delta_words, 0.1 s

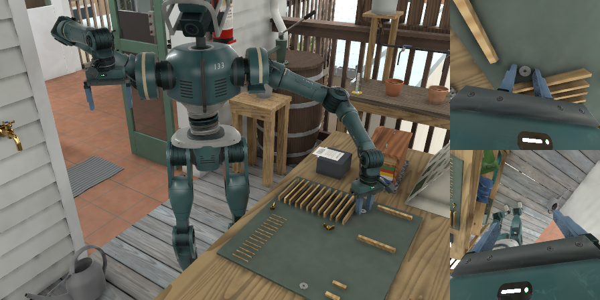R -377 476 1204, 0 100 0, -100 0 -7, 110. L 480 898 1191, -1 100 0, -91 0 -41, 34. Base. Camera 920, -1 47 88, 100 3 0

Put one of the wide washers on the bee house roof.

R right 1 L down 2 tipaway 0 close 15 B500500500
